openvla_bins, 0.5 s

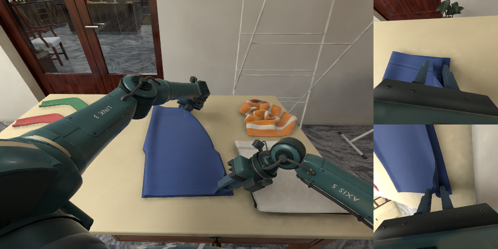R 119 185 503, -53 58 62, 85 41 34, 22. L -11 -87 824, -31 20 93, 93 28 25, 35. Base. Head 29 40. Camera 650, 0 -76 -64

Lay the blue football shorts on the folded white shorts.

149 124 125 128 132 124 80 148 124 125 128 131 124 80 128 128 128 128 128
